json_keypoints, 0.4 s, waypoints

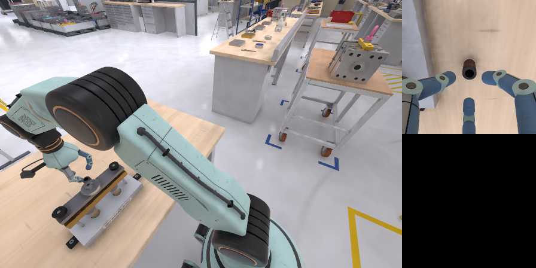R 555 34 953, -1 1 -100, 80 -60 -1, 43, tips 0 -30 147, 25 15 147, -26 15 147. Base. Head -66 45. Camera 9 135 1467, 29 -65 -70, -92 -40 0
{"arm": {"points": [555.3, 32.7, 1072.9, 529.4, 52.6, 953.2, 579.6, 14.6, 952.6], "thumb": [0.0, -29.6, 146.7], "index": [25.2, 14.5, 146.8], "middle": [-25.7, 14.8, 146.8]}, "base": [0.0, 0.0, 0.000], "head": [-1.156, 0.777]}

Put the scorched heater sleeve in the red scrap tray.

{"arm": {"points": [554.6, 33.6, 1024.5, 529.6, 53.3, 904.6, 579.8, 15.3, 904.4], "thumb": [0.0, -29.9, 147.2], "index": [25.1, 14.9, 147.0], "middle": [-26.1, 14.9, 146.9]}, "base": [0.1, 0.0, 0.000]}
